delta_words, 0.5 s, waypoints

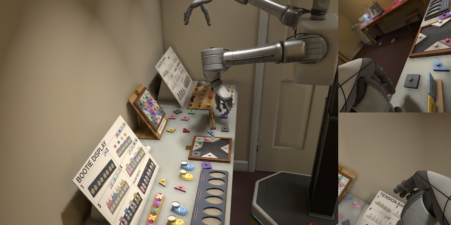R 126 361 1647, -5 100 2, -94 -5 33, 104, tips 9 -10 133, 25 112 135, 7 113 135, -11 113 131. L 243 817 1485, 3 100 -5, -53 6 85, 14, tips 16 -29 122, 18 -73 123, 7 -47 80, -11 -43 71. Camera 880, -3 47 88, 100 6 0

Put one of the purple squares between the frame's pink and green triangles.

R away 1 L right 21 down 34 away 68 cw 1 close 1t500500500i500500500m500500500r500500500
